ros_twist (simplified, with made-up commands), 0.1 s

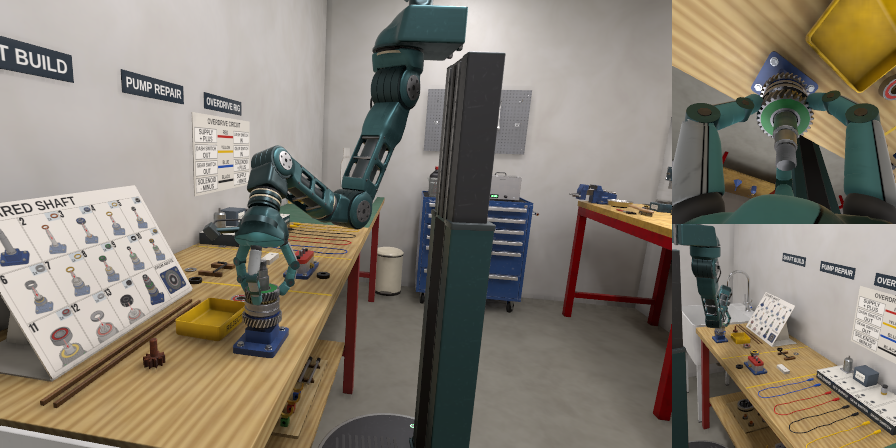R 352 377 108, 0 0 -100, -7 -100 0, 57, tips 0 -36 152, 33 19 152, -32 19 152. Base. Camera 209 1095 381, 1 -98 -19, -100 -2 4

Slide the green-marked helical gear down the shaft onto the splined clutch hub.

twist: {linear: {x: -0.001, y: -0.001, z: 0.010}, angular: {x: 0.00, y: 0.00, z: 0.00}}
gripper: {position: 0.043}
thumb: {thumb_x: 0.000, thumb_y: -0.160, thumb_z: 0.070}
index: {index_x: 0.200, index_y: 0.110, index_z: 0.120}
middle: {middle_x: -0.200, middle_y: 0.100, middle_z: 0.110}
cmd_vel: {linear: {x: 0.000, y: 0.000}, angular: {z: 0.00}}
